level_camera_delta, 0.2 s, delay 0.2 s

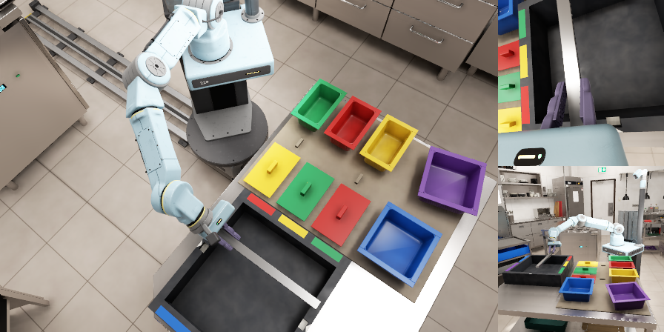R -103 940 249, 64 65 -42, -60 7 -80, 21. Camera 1081, -5 89 45, 100 6 0

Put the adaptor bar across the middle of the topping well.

R488503484501501499479
